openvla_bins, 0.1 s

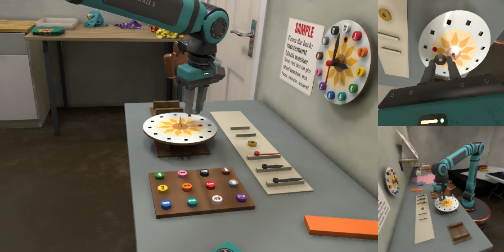R 13 -49 884, -12 86 50, -75 25 -61, 29. Base. Camera 414, 5 -91 -41

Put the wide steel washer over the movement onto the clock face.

125 129 128 127 125 125 57 128 128 128
